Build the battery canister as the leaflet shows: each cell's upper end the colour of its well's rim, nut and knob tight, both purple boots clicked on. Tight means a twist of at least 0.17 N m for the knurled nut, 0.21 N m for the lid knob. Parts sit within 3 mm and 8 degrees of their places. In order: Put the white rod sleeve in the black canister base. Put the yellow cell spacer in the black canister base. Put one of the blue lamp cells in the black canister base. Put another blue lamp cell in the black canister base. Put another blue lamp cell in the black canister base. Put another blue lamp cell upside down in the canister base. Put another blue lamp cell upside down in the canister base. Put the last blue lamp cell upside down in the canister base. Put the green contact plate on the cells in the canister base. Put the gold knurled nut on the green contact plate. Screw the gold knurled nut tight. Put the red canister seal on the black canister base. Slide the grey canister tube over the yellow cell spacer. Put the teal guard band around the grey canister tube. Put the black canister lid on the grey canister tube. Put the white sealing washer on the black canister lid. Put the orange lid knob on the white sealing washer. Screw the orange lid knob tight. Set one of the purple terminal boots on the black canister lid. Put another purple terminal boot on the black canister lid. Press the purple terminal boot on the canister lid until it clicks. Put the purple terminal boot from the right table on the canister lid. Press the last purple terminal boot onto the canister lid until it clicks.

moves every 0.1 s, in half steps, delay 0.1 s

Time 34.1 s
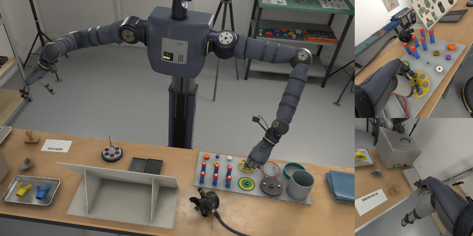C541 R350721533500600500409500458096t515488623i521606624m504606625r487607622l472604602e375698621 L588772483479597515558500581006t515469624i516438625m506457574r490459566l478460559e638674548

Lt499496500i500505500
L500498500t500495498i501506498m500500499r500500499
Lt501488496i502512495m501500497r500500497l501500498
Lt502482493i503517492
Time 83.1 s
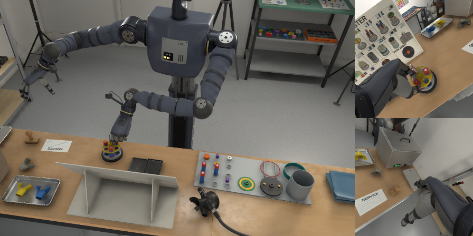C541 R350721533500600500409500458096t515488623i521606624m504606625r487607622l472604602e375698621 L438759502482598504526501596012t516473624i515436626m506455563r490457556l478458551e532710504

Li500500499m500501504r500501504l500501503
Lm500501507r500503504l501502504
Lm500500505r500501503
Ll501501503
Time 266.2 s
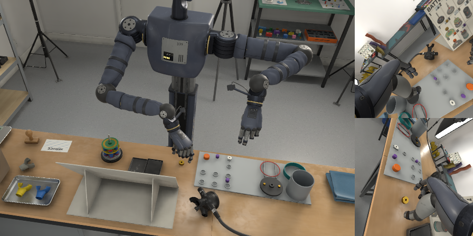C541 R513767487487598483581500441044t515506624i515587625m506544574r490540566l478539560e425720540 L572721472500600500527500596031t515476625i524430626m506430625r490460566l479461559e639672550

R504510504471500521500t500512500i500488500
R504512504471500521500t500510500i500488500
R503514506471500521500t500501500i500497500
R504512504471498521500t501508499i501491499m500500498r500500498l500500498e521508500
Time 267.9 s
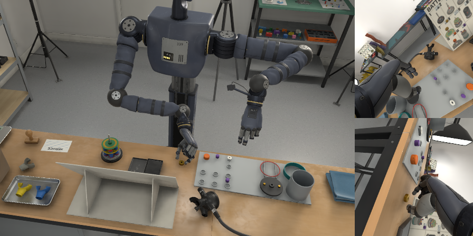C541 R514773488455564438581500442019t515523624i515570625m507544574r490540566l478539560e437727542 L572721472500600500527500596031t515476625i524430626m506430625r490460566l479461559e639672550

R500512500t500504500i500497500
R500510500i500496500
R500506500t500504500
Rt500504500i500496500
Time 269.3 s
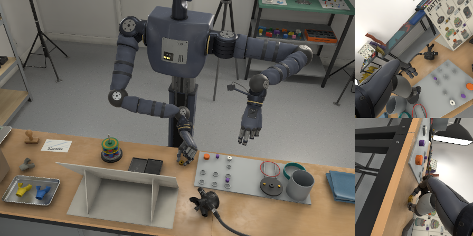C541 R514776488455564438581500442010t515529624i516564625m507544570r490540561l479539556e437728543 L572721472500600500527500596031t515476625i524430626m506430625r490460566l479461559e639672550

R499492499506500495500
R499484499510502491500i500495499m500500497r500501498
R497484497518502487500l500501499
R496488496527500482500e475484490
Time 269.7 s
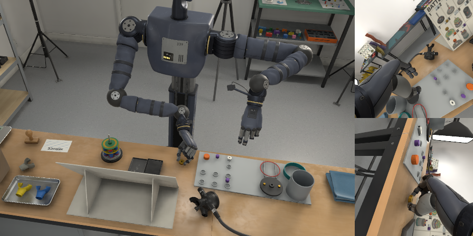C541 R514774488458570442581500441010t515529624i515564625m507544567r490540559l479540554e436728543 L572721472500600500527500596031t515476625i524430626m506430625r490460566l479461559e639672550

R496490496529498479500r499501499e472482490
R496492496529500479500i501494498e475484496
R496496496531500478500i501495499r500501499e476486497
R497496494531500478500
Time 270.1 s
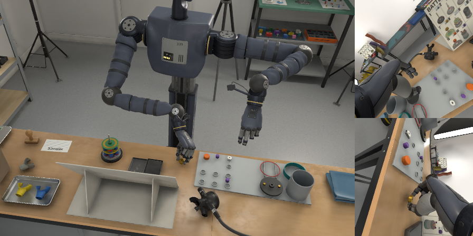C541 R513773487471587460581500441010t515529624i515564625m507544566r490541558l478541553e431724541 L572721472500600500527500596031t515476625i524430626m506430625r490460566l479461559e639672550

R495496494529500479500i501495499
R495498494529500479500m500501499l500500499
R495500494531500478500t501506499i501493499
R495500494531500478500
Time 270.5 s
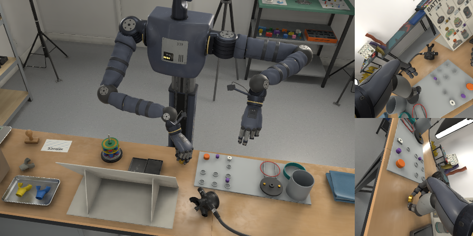C541 R513773487486597481581500441010t515529624i516564625m507544565r490542558l478541553e426722540 L572721472500600500527500596031t515476625i524430626m506430625r490460566l479461559e639672550

R496500496529500479500
R496500496529500479500
R495500494529500479500
R495500494530500476500
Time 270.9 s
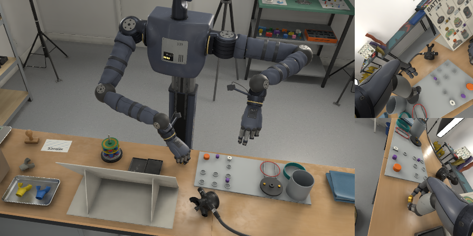C541 R513773486503600504581500441010t515529624i516564626m507545565r490542558l478541552e424720540 L572721472500600500527500596031t515476625i524430626m506430625r490460566l479461559e639672550

R496502496530500476500
R497504497531500478500
R497502497529500479500
R496504496529500479500
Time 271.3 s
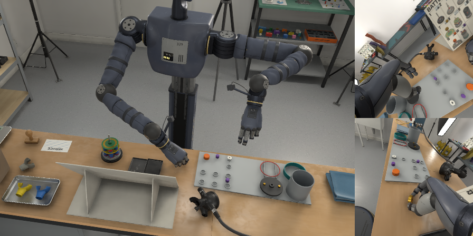C541 R513774486520594527581499441010t515529624i516564626m507545565r490542558l478541552e425721540 L572721472500600500527500596031t515476625i524430626m506430625r490460566l479461559e639672550

R496506496531500478500
R496504496529500479500
R497504497525500483500
R499504499521500487500t501508498i501492497
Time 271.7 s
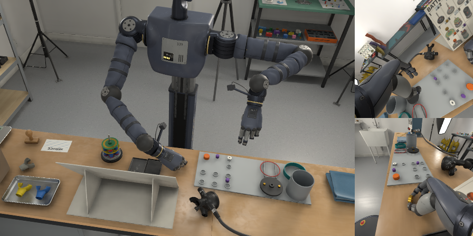C541 R512774486535582546581499441010t515529624i516564626m507545565r490542558l478541552e430723540 L572721472500600500527500596031t515476625i524430626m506430625r490460566l479461559e639672550

R500502500512500492500t500506499i500494498
R500500500
Rt501507498
Rl501500501
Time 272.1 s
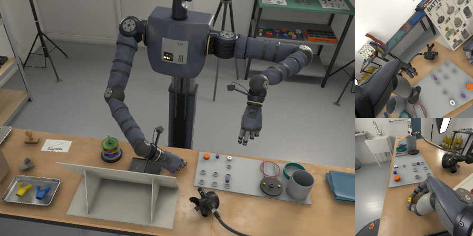C541 R513774486539576552581500441010t515529625i515564625m507545565r490542558l478541552e434724540 L572721472500600500527500596031t515476625i524430626m506430625r490460566l479461559e639672550

hold
hold
R499504499501500499500
R499506499504500499500
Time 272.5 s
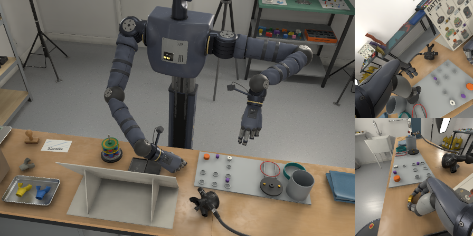C541 R512775486538576552581500441010t515529624i515564625m507545565r490542558l479541553e434724540 L572721472500600500527500596031t515476625i524430626m506430625r490460566l479461559e639672550

hold
R499502499
hold
Rt500506499
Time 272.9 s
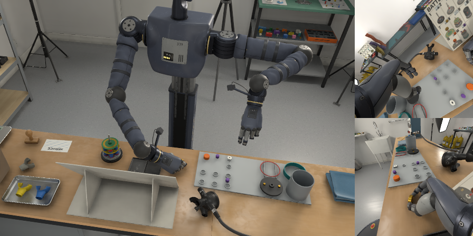C541 R512775486539575554581500441010t516529624i515564625m507545565r490542558l479541553e435724539 L572721472500600500527500596031t515476625i524430626m506430625r490460566l479461559e639672550

Rt500504499i501495499
Rt500501500i500498500
Rt500499500i500501500
Rt500498500i500502500
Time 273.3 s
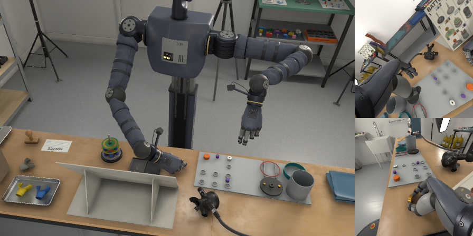C541 R512775486539575554581500441011t516528624i515565626m507545565r490542558l479541553e435724539 L572721472500600500527500596031t515476625i524430626m506430625r490460566l479461559e639672550

Rt500497500i500504500
Rt500496500i500504500
Rt500497500i500504500m500500502r500500502l500500502
Rm500499505r500499504l500498503
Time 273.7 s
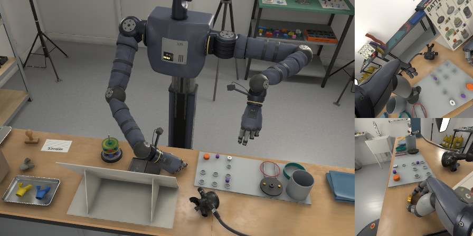C541 R512775486539575554581500441017t516525624i515569626m507545565r490542558l479541553e435724539 L572721472500600500527500596031t515476625i524430626m506430625r490460566l479461559e639672550

Rm499500506l501498503
Rm499500506r500500503l500498503
Rm500499504r500500503l500499502
Rm500499503l500500502
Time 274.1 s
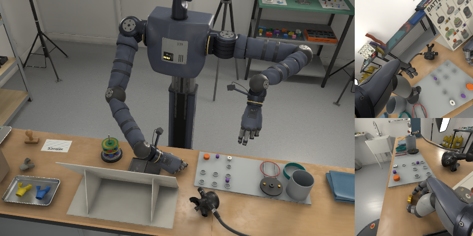C541 R512775486539575554581500441018t516524624i515571626m506544571r490541562l479539557e435724539 L572721472500600500527500596031t515476625i524430626m506430625r490460566l479461559e639672550

Rm500500502
Rr500500502l500500501
Rl500500501
hold
Rr500499501
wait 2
R501498501491498505500
R503496503481498515500
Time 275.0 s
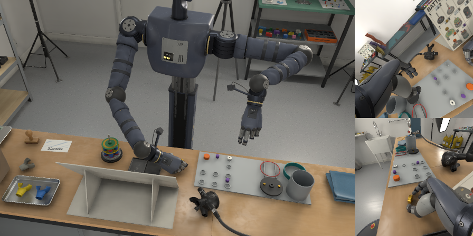C541 R512775486538576553581500441018t516524624i515571626m506544574r490540566l478539559e435724539 L572721472500600500527500596031t515476625i524430626m506430625r490460566l479461559e639672550

R503494506473500518500e463488501
R504494507471500518500
R503496506472500520500
R503498506471500521500
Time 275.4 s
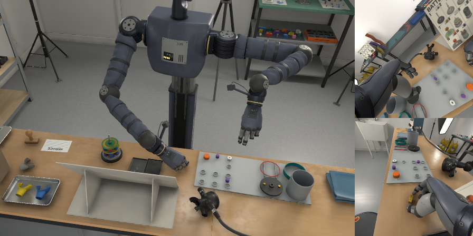C541 R513775486526589537581500442018t516524624i515571626m506544574r490540566l478539559e428722540 L572721472500600500527500596031t515476625i524430626m506430625r490460566l479461559e639672550

R504498507471500521500
R504498507471500521500
R504496507471500521500
R504498507471500521500
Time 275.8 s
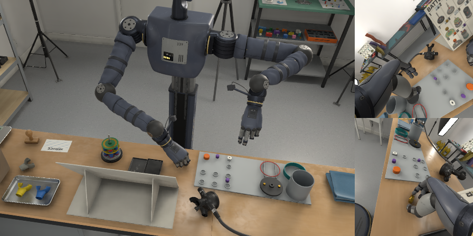C541 R513775487511598515581500442018t516524624i515571626m506544574r490540566l478539559e424719539 L572721472500600500527500596031t515476625i524430626m506430625r490460566l479461559e639672550

R505500506471500521500
R505500506471500521500
R504500507471500521500
R504500507471500521500
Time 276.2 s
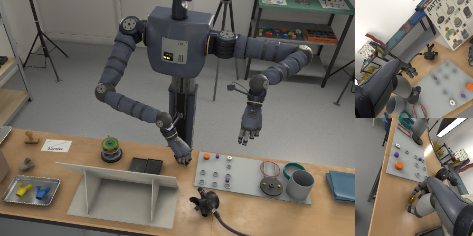C541 R513775487494600493581500442018t516524624i515571626m506544574r490540566l478539559e424719539 L572721472500600500527500596031t515476625i524430626m506430625r490460566l479461559e639672550

R504500507471498521500
R505500506469498520500
R505502506469500520500
R504504507471500521500
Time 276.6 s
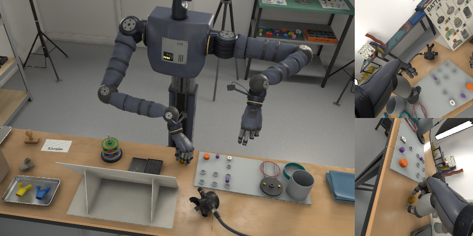C541 R514775488479593470582499442018t516524624i515571626m506544574r490540566l478539559e427721540 L572721472500600500527500596031t515476625i524430626m506430625r490460566l479461559e639672550

R504502507471500521500e523510498
R504502507471500521500e526508499
R503504506469500522500e527510500
R504504504471500521500
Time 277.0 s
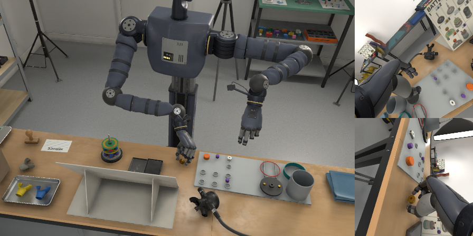C541 R514775488465580450582500442018t516524624i515571626m506544574r490540566l478539559e431724540 L572721472500600500527500596031t515476625i524430626m506430625r490460566l479461559e639672550

R503504503475500517500
R501504504481500515500
R500502503
R501500501497500503500
